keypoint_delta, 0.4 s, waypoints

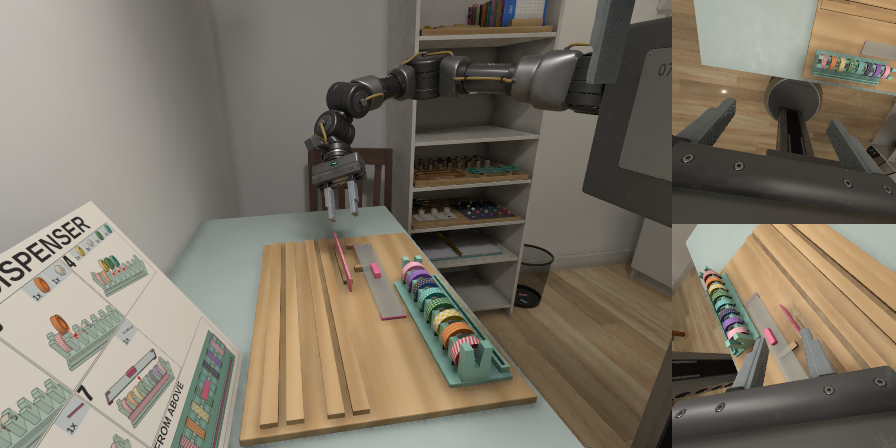R 5 253 701, 6 71 -70, -92 32 25, 40. L 226 -2 262, 0 100 0, -6 0 100, 110. Camera 389, -1 37 93, 100 4 0

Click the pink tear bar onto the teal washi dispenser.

R488549510514518522505480476 L500500500
